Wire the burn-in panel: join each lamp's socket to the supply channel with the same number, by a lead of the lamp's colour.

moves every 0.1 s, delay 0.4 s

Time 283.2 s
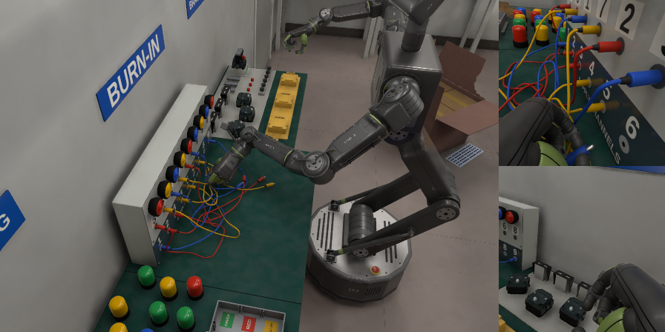C542 R549695658475582448405469496010t518529606i518565608m507543574r490541566l479539559e658654687 L462745512432572513519500598000t518463606i518442608m506455563r490457556l478458551e556704478

L510495502500507497500i503512493
L509496505499510496500t501488494e502494487
L510497507499512495500t501489494e502492486
L510497510498514494500i495510494
L509499511498516494500
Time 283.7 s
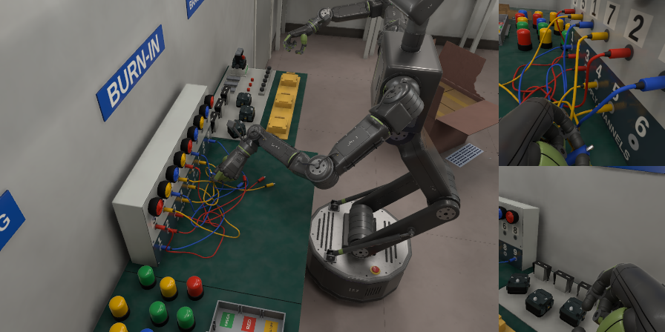C542 R549695658475582448405469496010t518529606i518565608m507543574r490541566l479539559e658654687 L469742512435574517525500597000t518463606i520442608m506455563r490457556l478458551e558704472

L508500513497517494500
L508501515497517494500
L507502515497517494500
L507504514496517494500
L506506512496515495500
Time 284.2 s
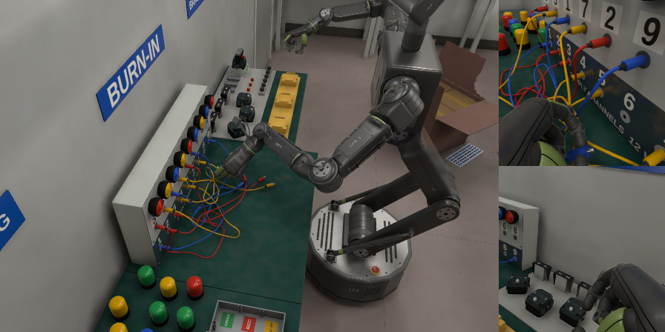C542 R549695657475582448405469496010t518529606i518565608m507543574r490541566l479539559e658654687 L475742518449581529550500587000t516463606i518442609m506455563r490457556l478458551e560700466

L505508509496514496500e498494497
L504508506497512496500
L503508503498509497500
L503510502498506498500
L503512501499504499500
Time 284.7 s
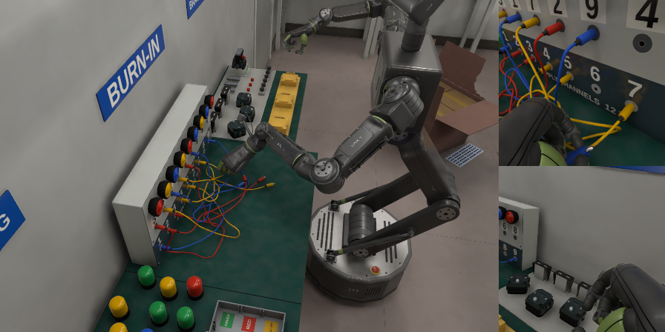C542 R549695657475582448405469496010t518529606i518565608m507543574r490541566l479539559e658654687 L479745526467587535573500568000t516463606i518442609m506455563r490457556l478458551e559698464

L503513500
L502512498
L502509499500500500500
L501506499
L501505499
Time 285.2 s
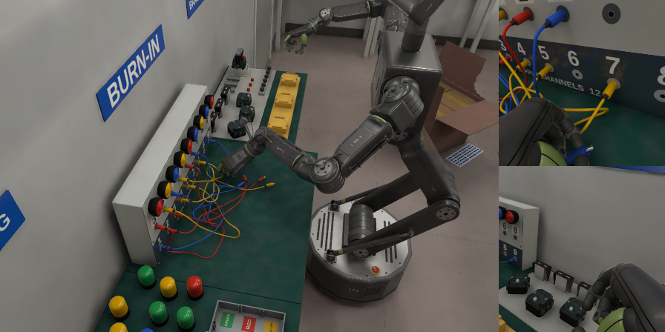C542 R549695657475582448405469496010t518529606i518565608m507543574r490541566l479539559e658654687 L480751527474590536580500560000t516463606i518442609m506455563r490457556l478458551e560698464

L501504499
hold
L501503498
hold
hold
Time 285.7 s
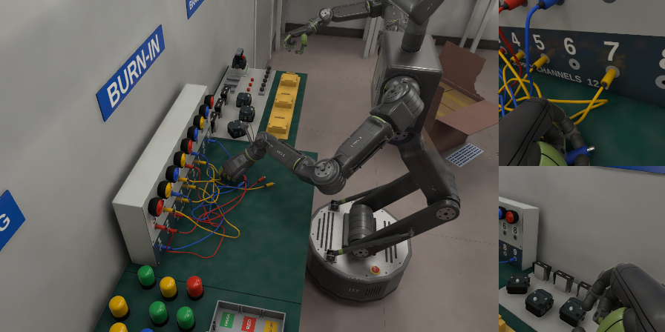C542 R549695658475582448405469496010t518529606i518565608m507543574r490541566l479539559e658654687 L480755527474590536580500559000t517463606i518442608m506455563r490457556l478458551e560700464

hold
L501501499
L501500499t501493496i501507495m500501503r500501502l500501501
Lt501501499i500499498m500502507r500502505l501502506
Lt500507500i499494499m500500508r500504507l501502505
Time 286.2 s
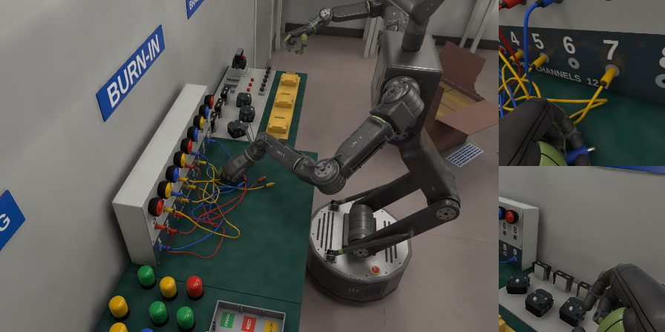C542 R549695658475582448405469496010t518529606i518565608m507543574r490541566l479539559e658654687 L480755527474590536580500559000t517463606i518443608m506455563r490457556l478458551e560700464

L502500496500500500500t500508501i499493500m500500508r500502507l500501504
L504498495499500499500i499494501
L504500494t500502501i499496501r500499503l500500502
L503502494i500499500m500500502r500500502
hold
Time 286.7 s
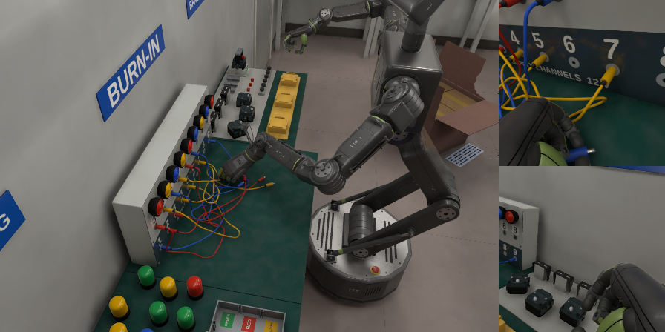C542 R549695658476582448405469496010t518529606i518565608m507543574r490541566l479539559e658654687 L480755527474590536580500559007t517469606i518437607m506456571r490460563l479461556e560700464

Li500501500r500500501l500500502
L501501498t499500500
hold
hold
L501498499497500498500l501500500
